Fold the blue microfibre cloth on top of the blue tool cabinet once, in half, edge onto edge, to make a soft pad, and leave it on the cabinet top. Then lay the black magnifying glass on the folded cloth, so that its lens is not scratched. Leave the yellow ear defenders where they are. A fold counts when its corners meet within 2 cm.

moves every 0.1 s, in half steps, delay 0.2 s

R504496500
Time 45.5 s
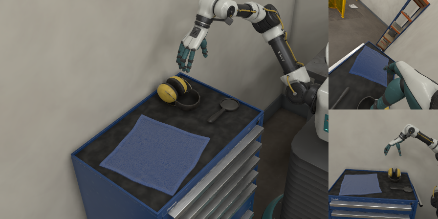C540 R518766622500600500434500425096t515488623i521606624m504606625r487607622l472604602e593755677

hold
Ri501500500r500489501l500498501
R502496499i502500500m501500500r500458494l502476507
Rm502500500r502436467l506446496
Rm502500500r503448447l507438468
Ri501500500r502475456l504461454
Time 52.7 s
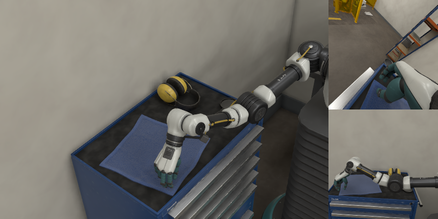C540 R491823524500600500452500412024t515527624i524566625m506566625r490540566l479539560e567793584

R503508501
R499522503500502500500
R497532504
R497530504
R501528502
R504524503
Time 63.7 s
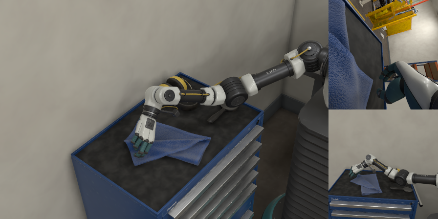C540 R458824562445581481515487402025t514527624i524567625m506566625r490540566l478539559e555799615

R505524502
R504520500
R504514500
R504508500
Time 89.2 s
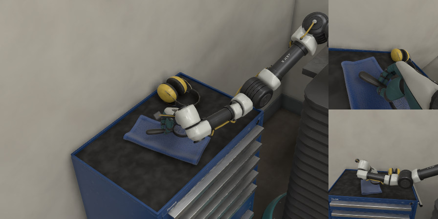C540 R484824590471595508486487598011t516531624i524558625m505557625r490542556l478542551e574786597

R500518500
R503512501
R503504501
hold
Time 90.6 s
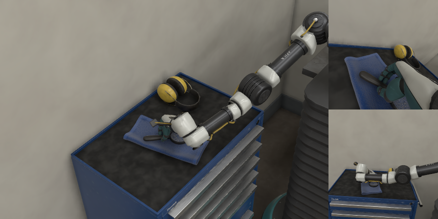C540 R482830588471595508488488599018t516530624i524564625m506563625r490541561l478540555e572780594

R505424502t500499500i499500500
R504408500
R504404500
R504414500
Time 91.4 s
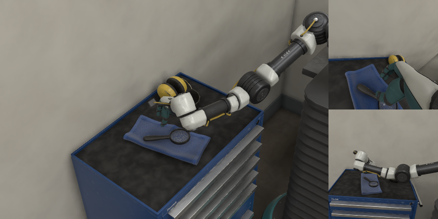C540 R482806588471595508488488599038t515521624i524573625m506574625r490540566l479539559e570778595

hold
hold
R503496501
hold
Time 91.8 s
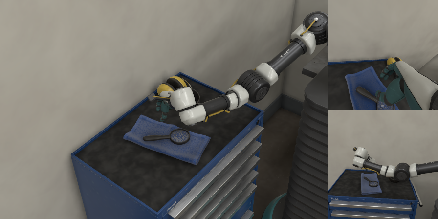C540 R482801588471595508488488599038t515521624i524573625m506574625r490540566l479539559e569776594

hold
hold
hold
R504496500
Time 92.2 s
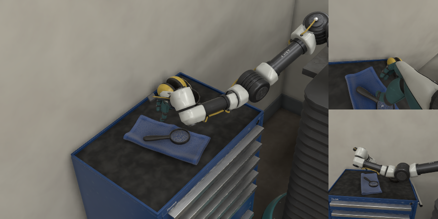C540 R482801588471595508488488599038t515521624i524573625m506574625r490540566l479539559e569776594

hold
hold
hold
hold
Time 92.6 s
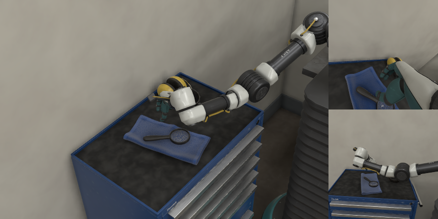C540 R482801588471595508488488599038t515521624i524573625m506574625r490540566l479539559e569776594

done
